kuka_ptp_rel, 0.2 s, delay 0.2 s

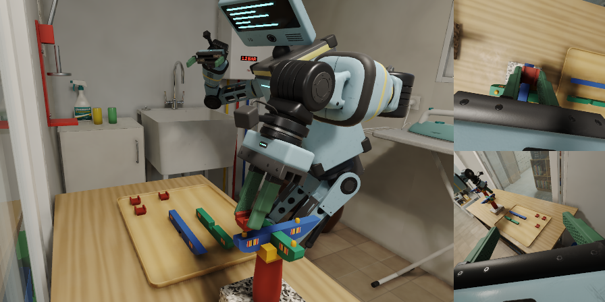R joints 92 35 -26 134 -101 73 24, 421 -56 1193, 41 85 -33, 89 -44 -4, 110. L joints 88 94 -56 66 -87 72 -9, 406 781 967, 35 13 -93, 33 -94 -1, 27. Torso joints 392. Base. Camera 507 1177 1179, -15 -95 -27, -99 15 4

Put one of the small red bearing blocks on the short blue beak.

L: PTP_REL {A1 -0.32, A2 -0.16, A3 -0.32, A4 -0.14, A5 0.21, A6 -0.61, A7 -0.03}
L: GRIP(0.0)
